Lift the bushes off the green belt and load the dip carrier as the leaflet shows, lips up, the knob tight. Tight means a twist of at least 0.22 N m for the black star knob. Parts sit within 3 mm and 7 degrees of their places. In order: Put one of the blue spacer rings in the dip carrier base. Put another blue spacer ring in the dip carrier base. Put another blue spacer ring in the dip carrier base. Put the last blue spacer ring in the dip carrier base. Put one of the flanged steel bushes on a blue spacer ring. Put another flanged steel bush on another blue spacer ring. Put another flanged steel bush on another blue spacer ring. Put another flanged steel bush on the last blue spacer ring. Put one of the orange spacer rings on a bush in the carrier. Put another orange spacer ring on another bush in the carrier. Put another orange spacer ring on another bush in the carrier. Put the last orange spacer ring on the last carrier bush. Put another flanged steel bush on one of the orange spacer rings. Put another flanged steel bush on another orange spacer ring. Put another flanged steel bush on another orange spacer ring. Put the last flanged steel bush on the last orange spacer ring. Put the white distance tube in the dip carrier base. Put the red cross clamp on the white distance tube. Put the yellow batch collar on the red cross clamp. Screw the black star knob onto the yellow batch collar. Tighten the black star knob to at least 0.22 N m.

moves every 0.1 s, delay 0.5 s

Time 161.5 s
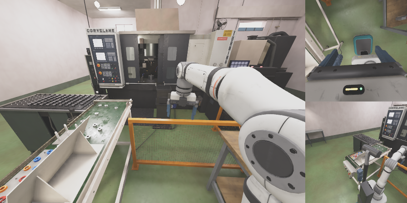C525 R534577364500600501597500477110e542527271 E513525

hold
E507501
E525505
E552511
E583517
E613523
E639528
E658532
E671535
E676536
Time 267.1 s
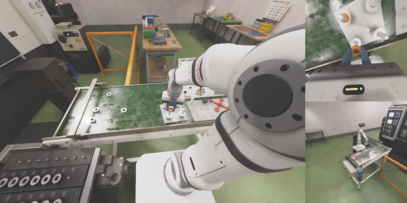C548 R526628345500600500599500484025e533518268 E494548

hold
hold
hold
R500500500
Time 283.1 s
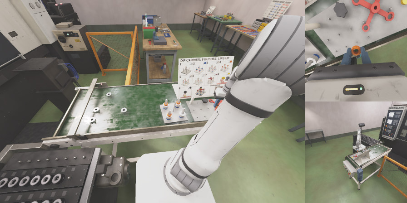C548 R596627352501600500597499477026e547521288 E494548

R444491496500499501500
R447492496
R457500497
R469507498
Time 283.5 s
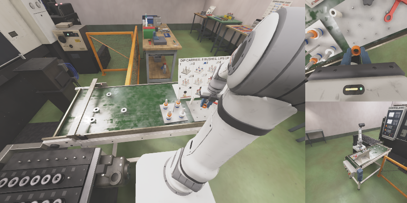C548 R573624350501600500597499478026e537518278 E494548

R484507500
hold
hold
R500500500
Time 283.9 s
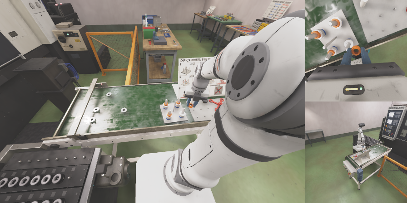C548 R552621349501600500598499479026e533518269 E494548

hold
R500503500
R501507500
R501512500
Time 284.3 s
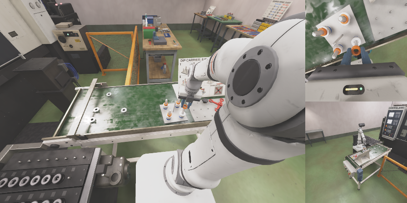C548 R548623348500600500598500479026e533518269 E494548

R500514500
R500518500
R500524500
R500526500
R500523500
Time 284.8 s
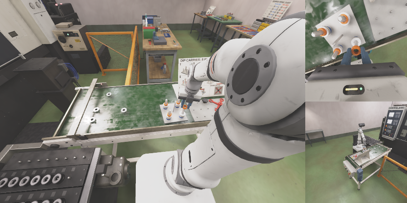C548 R548625348500600500598500479026e533518271 E494548

R500516500500500500516
hold
hold
hold
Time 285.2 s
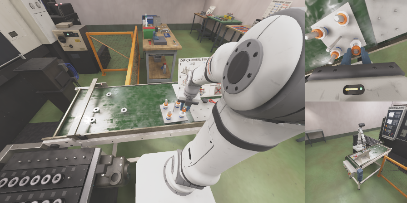C548 R548632348500600500598500479026e534518275 E494548

hold
hold
R500484500
R499468500500500500512
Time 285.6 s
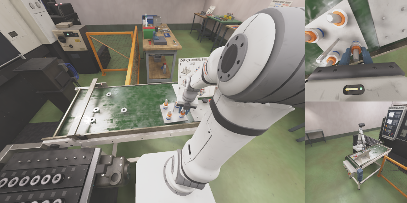C548 R548639348500600500598500479041e535519280 E494548

R492455501500499500500
R482456501500498500500
R466469504500497500500
R452486506500495500500
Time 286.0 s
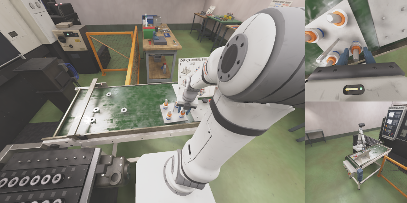C548 R548639348500600500598500479042e535518279 E494548

R443497507500494500500
R442501508500494500500
R442504506500495501500
R442508507500495501500
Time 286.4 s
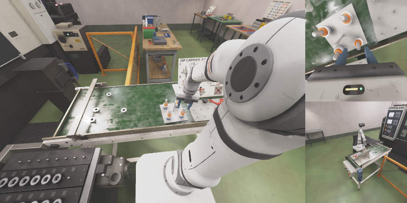C548 R543622349500600500598500480054e533518268 E494548

R442512507500494501500
R443514507500494501500
R444515507500494501500
R444516507500495501500
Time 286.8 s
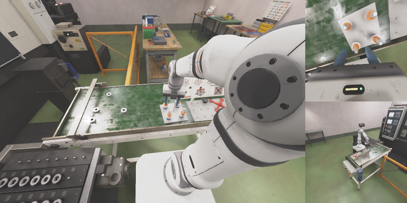C548 R521620352501600500599499488054e532518271 E494548

R443516507500495501500
R443516507500494501500
R443516507500494501500
R443516507500494501500
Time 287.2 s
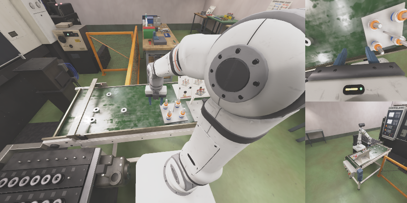C548 R498624354501600500600499495054e527519281 E494548

R444516507500495500500
R447517506500495500500
R458519505500496501500
R471518504500497501500
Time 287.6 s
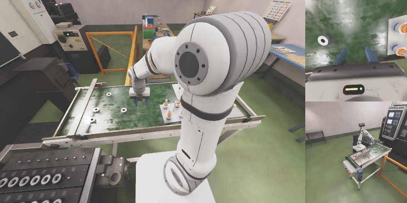C548 R475630357500600500600500503054e516522293 E494548

R485512502
hold
hold
R501500500
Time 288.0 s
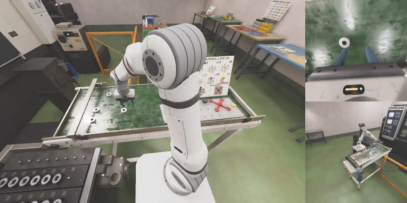C548 R454636359501600500599499510054e504528302 E494548

hold
R500506500
R500516500
R500523500
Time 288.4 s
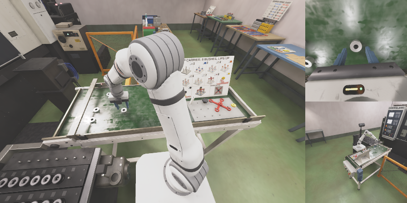C548 R448641360500600500599500512054e500530304 E494548

R500522500
R500515500
R500507500
hold
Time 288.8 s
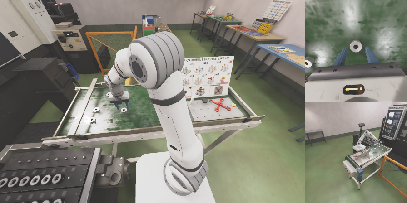C548 R448642360500600500599500512054e499531305 E494548

hold
R500500500500500500460
R500500500500500500460
R500500500500500500460
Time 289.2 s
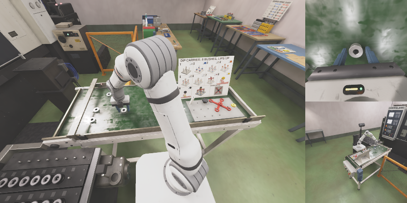C548 R448650360500600500599500512054e497533307 E494548

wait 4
R500499500500500500460
R500499500500500500490
R500499500500500500490
R500492500500500500490
